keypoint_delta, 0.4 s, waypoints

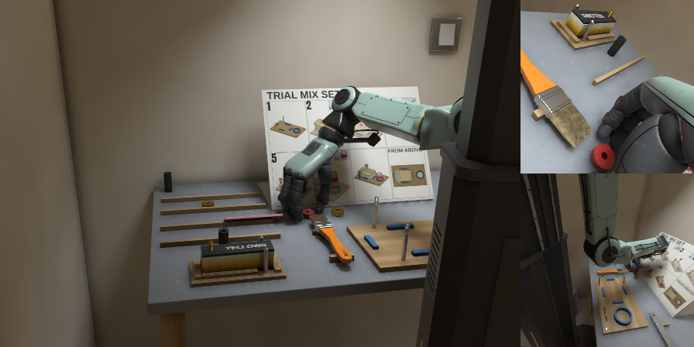R 115 452 1032, 0 100 0, -87 0 -49, 41, tips 19 26 148, 31 86 150, 8 86 150, -13 49 80. Base. Camera 472, 0 33 94, 100 -1 0

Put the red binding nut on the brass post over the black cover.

R500500500492501495508501504t500505500i500496500m500495500r500500500 B500500500
